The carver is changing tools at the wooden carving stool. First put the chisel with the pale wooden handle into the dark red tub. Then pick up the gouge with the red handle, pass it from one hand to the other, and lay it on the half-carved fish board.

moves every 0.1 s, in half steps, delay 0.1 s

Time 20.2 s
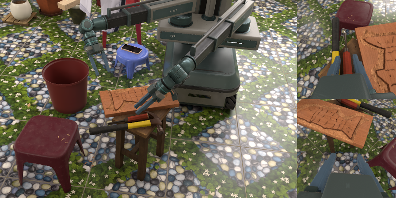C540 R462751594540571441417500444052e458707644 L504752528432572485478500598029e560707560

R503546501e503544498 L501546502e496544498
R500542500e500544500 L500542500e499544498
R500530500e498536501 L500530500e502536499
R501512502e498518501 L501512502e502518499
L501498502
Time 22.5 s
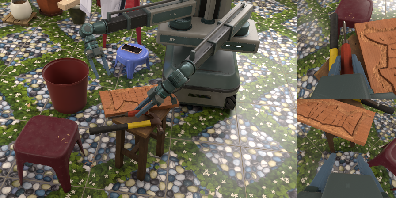C540 R462756594540570441417500444052e458710644 L504757528432572485479500598024e560710559

R502484499 L500482500e498486501
hold
hold
R501496502
hold
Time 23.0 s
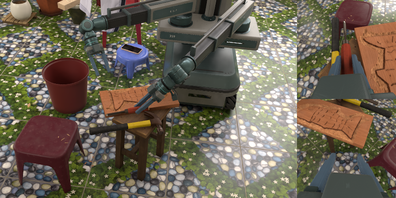C540 R462751594540571441417500444052e459706644 L504751528432572485479500598024e560706559

R507496496500498500500 L507494503
R528496477500488500500 L529494512498510501500
R551496454500476500500 L552494520499520503500
R567496438500468500500 L569494528501526502500
R574496434498466501500 L574494532501530502500
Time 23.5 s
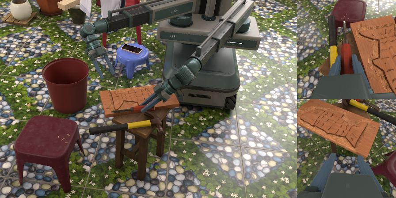C540 R470751587547571447425501434052e460706637 L512751531430571492489500599024e566706559

R577496432498466501500 L577494533499532503500
R577496432500464500500 L579494531499532503500
R575496433500464500500 L577494533501530502500
R577496432500464500500 L576494531501530502500
R578496433500466500500 L567494528500526500500
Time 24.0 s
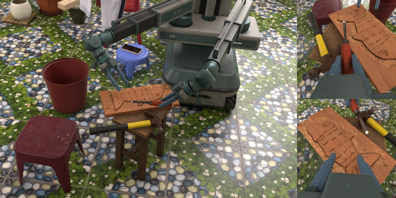C540 R491751567561571466451500413052e468706610 L533750540430570513518500598024e585706556

R579496435500470500500 L553496522500520500500
R585496448500480500500 L528496513500510500500
R591496460500490500500
R597494469
R596494472
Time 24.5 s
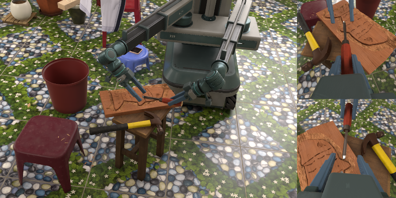C540 R514751552567571479470501405052e483706587 L543750543432570521530500595024e594706554

R587494475
R572496478
R552496484
R534494489
R517494496
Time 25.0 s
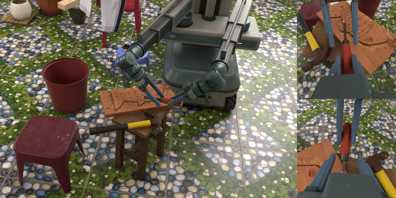C540 R533751546567571479469501405052e502706582 L542750543432570521530500595024e593706554

R504496499
hold
hold
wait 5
R508496504498500501490
R514496507498500501460
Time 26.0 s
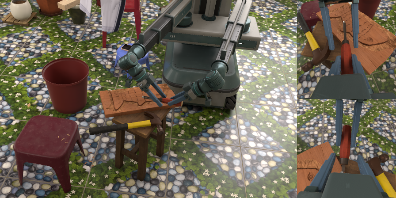C540 R535751546567571479469500405052e504706581 L542750543432570521530500595024e594706554

R511496505500500500460
R504496502500500500460
hold
R500496500500500500460
R500496500500500500471
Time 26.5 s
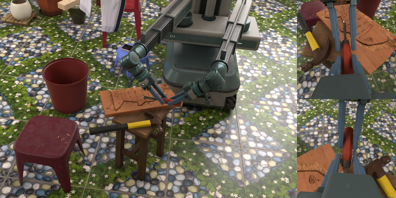C540 R537751546567571478469500405028e506706583 L542750543432570521530500595024e593706554

hold
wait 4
L500496500500502500532
hold
hold
hold
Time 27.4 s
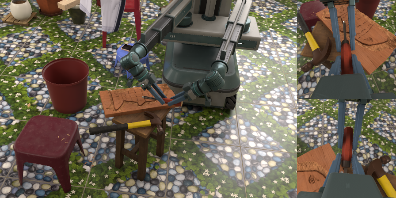C540 R537751546567571478469500405024e506706582 L542750543432570522531500595024e593706554

hold
L501496502
hold
hold
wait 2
R478496514500502500500 L532492491499500503500
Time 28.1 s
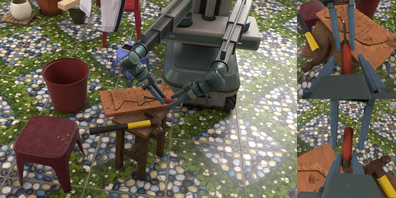C540 R537751546567571478469500405024e506706582 L542750543432570522531500595056e593706554

R452498529501504502500 L564490481501500504500
R437500540501504502500 L574488474502500506500
R431500541499506503500 L562486473502502506500
R430500542499506503500 L510484479503508508500
R430502542502506503500 L459484486503510508500
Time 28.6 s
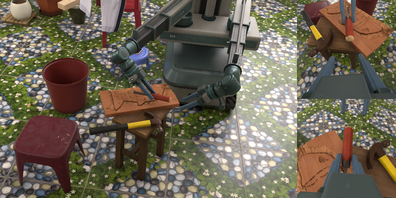C540 R524751554565572476466500406024e496706591 L556748538429567523531501595056e607706549

R440502536502504503500 L459488496
R454500528501502502500 L486494500501502502500
R475498517501502502500
hold
L501496502
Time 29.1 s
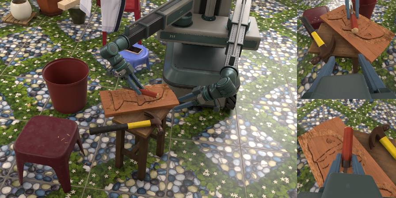C540 R510752563563574475462500407024e485706599 L550747536428564527536500593056e602706544

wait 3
R501500502 L500500500
R501514502e500518500 L500514500e500518500
R500528500e500532500 L501528502e500532500
R500532500e500536500 L501532502e500536500
R501524502e500528500 L500524500e499528498
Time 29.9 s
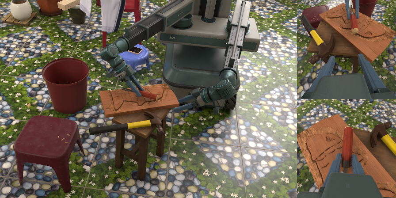C540 R510756563562574475462500407024e485710599 L550750536428564527536500593056e602710544

R501510502e500514500 L500510500e499514498
hold
hold
R500498500500500500531
hold
hold
